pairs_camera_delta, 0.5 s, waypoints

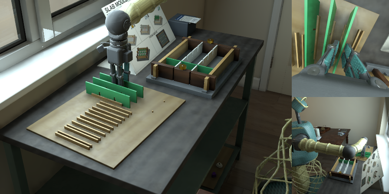R -96 -60 1454, 0 86 51, 54 -43 72, 20. Camera 754, 0 -85 -52

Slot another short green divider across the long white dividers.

position x=+0 y=+0 z=+0 rotation rx=+0.0 ry=-0.1 rz=+0.0 grip=-20
